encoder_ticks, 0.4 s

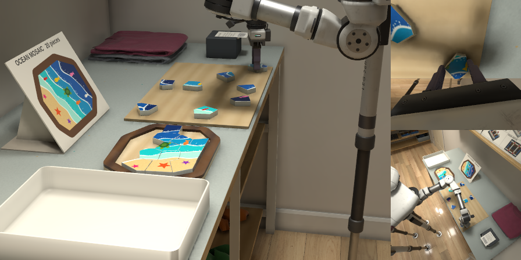R joints 22 104 97 106 78 80 -115, 373 -470 34, 0 1 -100, -18 -98 -1, 53. Torso joints 549. Base. Camera 939 1526 626, -16 -91 -37, -98 18 -2
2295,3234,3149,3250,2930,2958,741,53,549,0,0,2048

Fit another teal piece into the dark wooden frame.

2283,3257,3119,3251,2901,2979,743,47,549,0,0,2048
